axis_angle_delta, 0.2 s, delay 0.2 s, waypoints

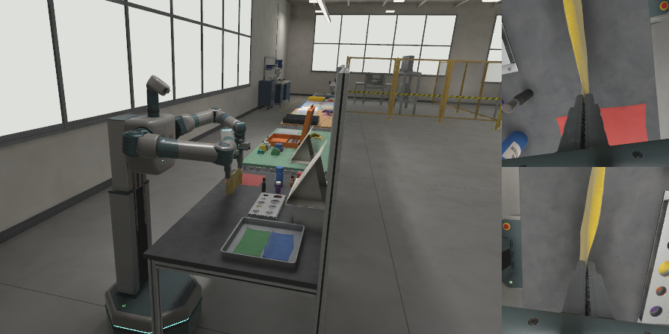R 412 212 157, 4 0 -100, 100 -8 4, 2. L 430 429 158, 3 -1 -100, -100 8 -4, 2. Base. Camera 990 -1729 832, -21 93 -29, 97 23 3

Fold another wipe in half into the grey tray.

right position: 0.4 -0.6 2.9; rotation: -0.20 -0.98 0.09 1.0; gripper: 0.4
left position: 0.4 -0.6 2.8; rotation: 0.16 -0.99 0.00 1.1; gripper: 0.1
base: 0.0 0.0 0.0
